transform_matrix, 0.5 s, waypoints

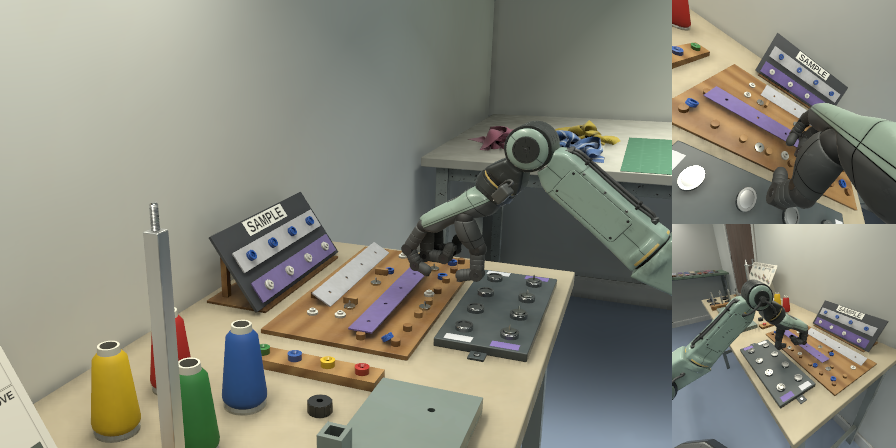R 623 -30 849, 0 3 -100, 99 -12 0, 25, tips 22 26 128, 22 87 130, 8 53 89, -13 48 80. Camera 345 1061 1272, 38 -88 -28, -92 -39 -1
matrix: 0.119 0.993 0.005 0.623 0.992 -0.119 0.032 -0.030 0.032 0.001 -0.999 0.849; gripper: 0.025; thumb: 0.022 0.026 0.128; index: 0.022 0.087 0.130; middle: 0.008 0.053 0.089; ring: -0.013 0.048 0.080

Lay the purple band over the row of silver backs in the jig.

matrix: 0.019 1.000 0.015 0.694 0.998 -0.020 0.056 -0.003 0.056 0.014 -0.998 0.842; ring: -0.013 0.048 0.079
